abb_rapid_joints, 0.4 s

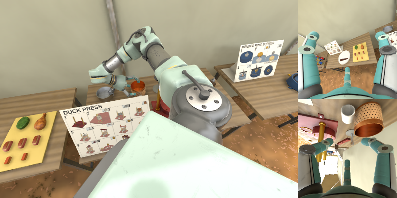R joints 87 47 -120 91 -149 128 -119, 415 -465 177, -36 -61 -71, 58 -74 35, 80, tips 0 -48 146, 42 24 146, -41 24 147. L joints 80 65 -20 140 -125 95 -81, 422 227 642, 83 -48 -29, -52 -84 -11, 142, tips 0 82 147, 71 -41 147, -71 -41 147. Torso joints 496. Base. Head -59 52. Camera 64 -65 725, 31 -53 -79, -86 -51 0
T_ROB_R: MoveAbsJ [87.2,47.0,-119.8,90.6,-149.0,127.7,-118.9], vmax, fine, tool0;
T_ROB_R: g_MoveTo 79.7;
T_ROB_R: Set_thumb [0.0,-48.0,146.5];
T_ROB_R: Set_index [41.6,23.6,146.5];
T_ROB_R: Set_middle [-41.5,23.8,146.5];
T_ROB_L: MoveAbsJ [80.5,65.3,-20.4,139.6,-125.0,94.8,-80.8], vmax, fine, tool0;
T_ROB_L: g_MoveTo 142.1;
T_ROB_L: Set_thumb [0.0,82.0,146.6];
T_ROB_L: Set_index [71.1,-41.1,146.5];
T_ROB_L: Set_middle [-71.1,-41.0,146.5];
Set_torso [496.4];
Set_base [0.0,0.0,0.0];
Set_head [-59.4,52.0];

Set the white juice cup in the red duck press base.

T_ROB_R: MoveAbsJ [75.3,43.2,-116.5,80.8,-148.5,117.7,-113.8], vmax, fine, tool0;
T_ROB_R: g_MoveTo 80.3;
T_ROB_R: Set_thumb [0.0,-48.3,146.3];
T_ROB_R: Set_index [41.9,23.7,146.5];
T_ROB_R: Set_middle [-41.3,23.6,146.5];
T_ROB_L: MoveAbsJ [80.5,65.3,-20.4,139.7,-124.9,94.8,-80.8], vmax, fine, tool0;
Set_head [-59.3,52.0];
